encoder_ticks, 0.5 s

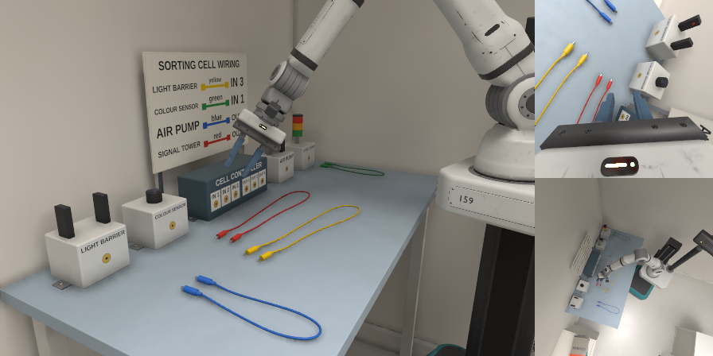R joints 50 32 112 -108 -15 10, 493 -421 169, 51 -21 -83, 65 -55 53, 34. Torso joints 548. Base. Camera 1032 271 406, -65 -71 -29, -74 68 -1
2612,2417,3325,823,1874,2163,34,548,0,0,2048

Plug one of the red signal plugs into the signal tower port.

2726,2584,3208,862,1567,2384,34,548,0,0,2048
